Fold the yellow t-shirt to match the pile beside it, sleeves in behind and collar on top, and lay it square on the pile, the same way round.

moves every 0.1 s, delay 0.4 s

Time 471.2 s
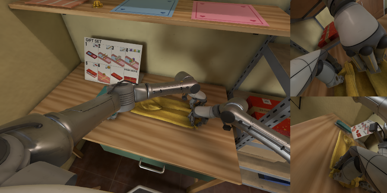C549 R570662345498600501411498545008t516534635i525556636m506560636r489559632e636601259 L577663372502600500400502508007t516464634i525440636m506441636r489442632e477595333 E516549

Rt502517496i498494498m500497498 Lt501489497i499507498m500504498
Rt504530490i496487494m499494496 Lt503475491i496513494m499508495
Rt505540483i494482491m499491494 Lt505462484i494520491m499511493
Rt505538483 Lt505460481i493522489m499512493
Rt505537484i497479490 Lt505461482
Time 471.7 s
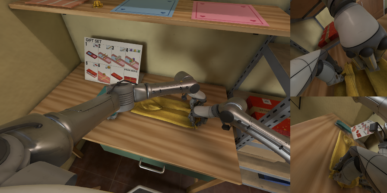C549 R569662345498600501411498545004t515532635i525551635m507554636r489552632e635601260 L577662372502600500400502508003t516464636i525446636m507445637r489449632e477595333 E516549

Rt505537483 Lt505461481
Rt505537483i494481490 Lt505461481m496513493
Rt505538483m499489494 Lt505461481
R498498499t505537483 L497498499t505461482
R497493499500500499500t505537483 L496493500500500499500t505461482e495496504
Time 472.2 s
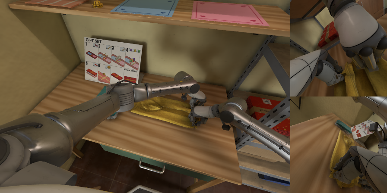C549 R569663345498600501411498545000t516536635i525551635m506554635r489552632e635601260 L577662372502600499400502508001t516462635i526447636m510443636r489449632e477595333 E516549

R495487500t505536483 L495487500500500498500t505461482
R494483501500500498500t504536483m503491495 L493483501500500498500t505462481
R492481501499500498500t504535484 L492481500499500498500t505462481
R490480501499500497500t504535484 L490480501499500498500t505462481
R489479502499500497500t504535484m498490495 L489479502499500498500t505462482
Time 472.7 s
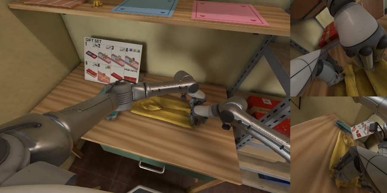C549 R568661345499600501411498545000t517538634i526552635m503552634r489550631e635601259 L576661372503600500400503508000t517461635i527446636m505444636r489449632e475595334 E516549

R487479503499500497500t504536483 L487478503499500497500t505462482
R485478504499500497500t504536483i493480490 L486478503t505462482
R483478504499500497500t504535483 L483478503499500498500t505462482
R481477504499500497500t504535483 L482478504499500497500t505462482
R480478504499500497500t504535483 L480478505499500497500t505462482
